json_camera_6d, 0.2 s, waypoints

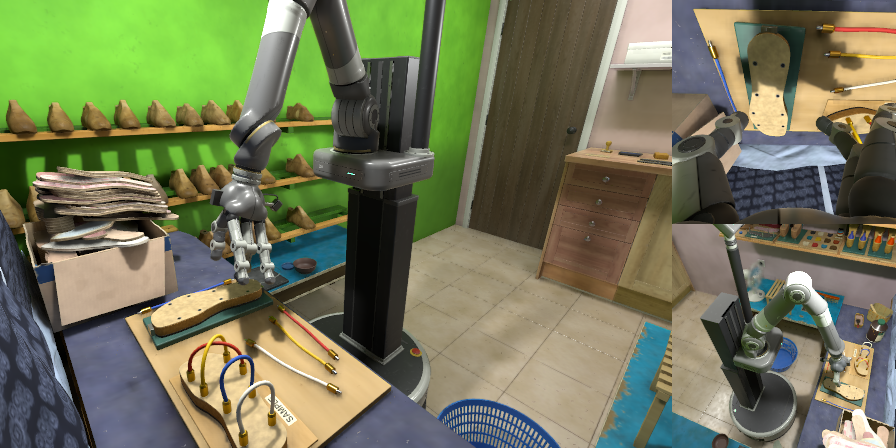R -234 81 757, -25 96 15, 65 28 -70, 94, tips 0 -61 176, 30 121 160, 0 56 178, -30 124 157. Base. Camera 498, 3 -93 -36
{"arm": {"position": [-0.234, 0.081, 0.757], "rotation": [0.715, 0.080, 0.695, 0.653, 0.281, -0.704], "gripper": 0.094, "thumb": [0.000, -0.061, 0.176], "index": [0.030, 0.121, 0.160], "middle": [0.000, 0.056, 0.178], "ring": [-0.030, 0.124, 0.157]}, "base": [0.000, 0.000, 0.000]}

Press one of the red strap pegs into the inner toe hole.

{"arm": {"position": [-0.262, 0.114, 0.777], "rotation": [0.712, 0.107, 0.694, 0.646, 0.287, -0.707], "gripper": 0.065, "thumb": [0.000, -0.047, 0.175], "index": [0.030, 0.120, 0.161], "middle": [0.000, 0.034, 0.176], "ring": [-0.030, 0.117, 0.163]}, "base": [0.000, 0.000, 0.000]}
